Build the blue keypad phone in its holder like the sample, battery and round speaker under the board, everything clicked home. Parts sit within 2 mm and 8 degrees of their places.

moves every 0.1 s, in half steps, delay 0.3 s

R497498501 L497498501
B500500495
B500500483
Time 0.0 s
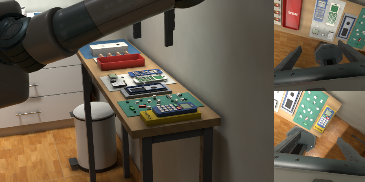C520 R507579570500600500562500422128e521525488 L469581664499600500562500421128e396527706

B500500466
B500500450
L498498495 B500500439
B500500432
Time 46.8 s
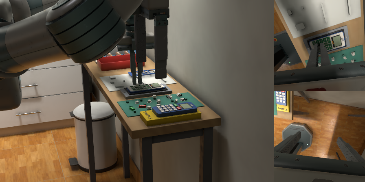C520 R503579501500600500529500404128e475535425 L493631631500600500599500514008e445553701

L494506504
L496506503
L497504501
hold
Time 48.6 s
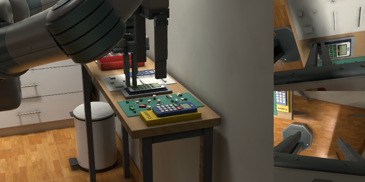C520 R503579501500600500529500404128e475535425 L489634634500600500596500527013e441554704

L501480494500494500500
L506480483500482500500
L516486461500462500507
L528492436500438500500
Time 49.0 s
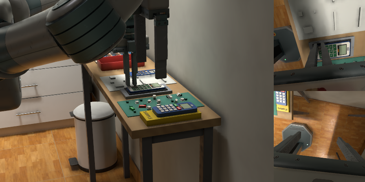C520 R503579502500600500529500404128e475535425 L489633634500600500596500527013e441554704

L536498413500416500500e572488432
L543504399500402500500
L544510397500398500500
L540516402500402500500
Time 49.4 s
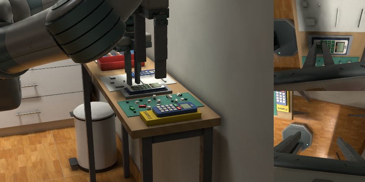C520 R503578502500600500529500404128e475535425 L492631628500600500588500547020e445552701

L532520418500418500500
L524518440499440497500
L514514465499464497500
L506514483
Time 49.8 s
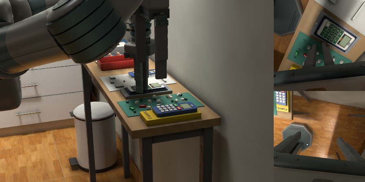C520 R503579501500600500529500404128e475535425 L499632612499600500552500585020e458551688

L501514494498492499500
L499516497
L498514499
L497512501
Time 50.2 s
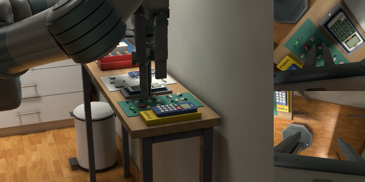C520 R503579501500600500529500404128e475535425 L502635606500600500533500594020e463553681

L497508501
hold
hold
hold
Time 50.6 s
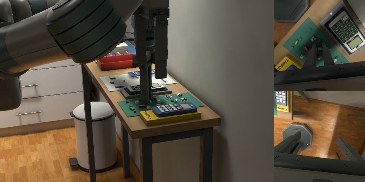C520 R503579501500600500529500404128e475535425 L502638606500600500533500595020e464554681

hold
L497498501500500500490
hold
hold
hold
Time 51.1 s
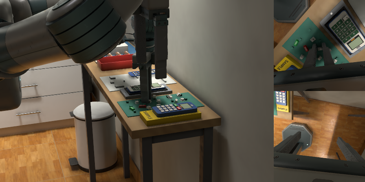C520 R503579501500600500529500404128e475535425 L502638606500600500533500595019e464555681

L499494502
L499488502
L499484502500504500500
L496484503500508500500
L496488505500518500500
L494490508501530498500
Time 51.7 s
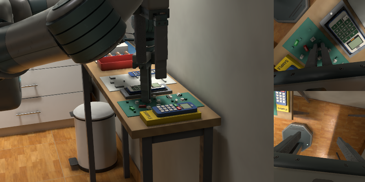C520 R503579501500600500529500404128e475535425 L502638606500600500533500595012e464555681

L494490513501540498500e496494505
L493490514500546500500e494494508
L493490514500548500500
L493490514500550500500
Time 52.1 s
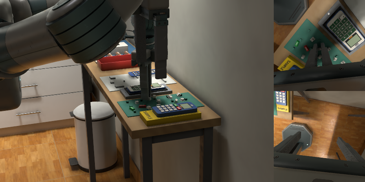C520 R503579501500600500529500404128e475535425 L501636606500600500540500592012e463554681

L494492513500550500500
L492492512500552500500
L492492512500552500500
L491492514500552500500
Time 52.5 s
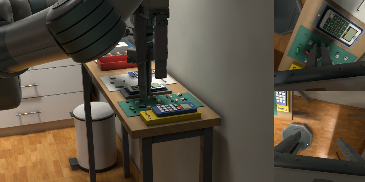C520 R503579501500600500529500404128e475535425 L501634608500600500562500579012e462553683

L493492514500550500500
L493492514500550500500
L493494514500550500500
L493494514500550500500
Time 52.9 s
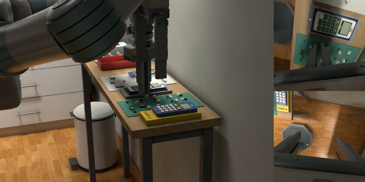C520 R503579501500600500529500404128e475535425 L500633610500600500581500558012e461553685

L493494514500550500500
L491494514500550500500e490496511
L491494514500552500500
L491494514500552500500
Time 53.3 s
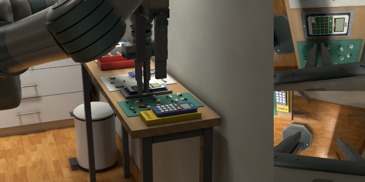C520 R503579501500600500529500404128e475535425 L499633612500600500594500534012e459553686

L494494513500552500500
L494494513500550500500
L494496513500550500500
L493496514500550500500
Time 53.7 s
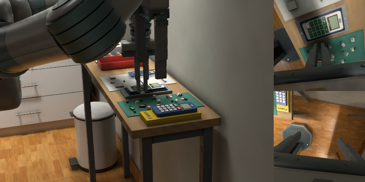C520 R503579501500600500529500404128e475535425 L498632614500600500600500507012e458553688

L493498514500550500500
L493496514500550500500
L491498514500550500500
L491496514500552500500
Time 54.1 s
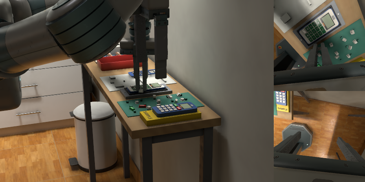C520 R503579501500600500529500404128e475535425 L498631616500600500598500480012e456553690

L491498514500552500500e490500513
L493498514498552499500
L493498514500550500500
L493498514500550500500
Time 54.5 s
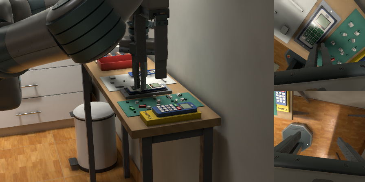C520 R503579501500600500529500404128e475535425 L497631618499600500589501454012e455554692

L493498514500550500500
L492500512500550500500
L492500512500550500500
L492500512500550500500
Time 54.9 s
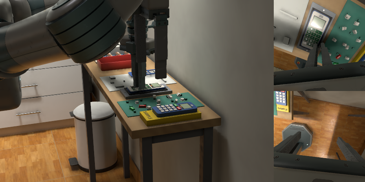C520 R503579501500600500529500404128e475535425 L496631620500600500573500431012e453554693

L493500514500550500500
L493500514500546500500
L494502513500538500500e491498509
L494502508500528500500e496498505
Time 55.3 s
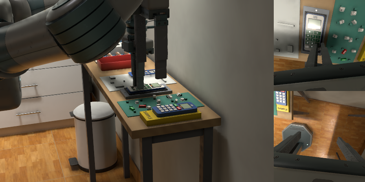C520 R503579501500600500529500404128e475535425 L495631622500600500551500414012e452555695

L496502505500518500500
L497504501
L497506501
L497506501
